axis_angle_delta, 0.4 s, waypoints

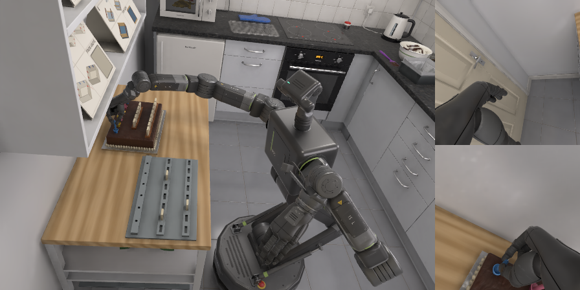R 736 -352 125, 10 20 -97, 96 -29 4, 0, tips 16 37 124, 17 55 125, 6 45 63, -10 43 56, -22 41 51. L 343 432 258, 0 -1 -100, -91 -42 0, 96, tips 15 12 123, 21 -106 124, 4 -106 125, -13 -107 122, -28 -104 102. Base. Camera 726 831 999, -30 -71 -64, -95 28 12

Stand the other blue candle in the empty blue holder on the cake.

right position: 0.0 0.0 -0.4; thumb: 0.0 -0.1 0.0; index: 0.0 0.1 0.0; middle: 0.0 0.0 0.0; ring: 0.0 0.0 0.0; little: 0.0 0.0 0.0
left position: 0.0 0.0 0.0; rotation: 0.71 0.41 -0.57 0.5
base: 0.0 -0.1 0.0
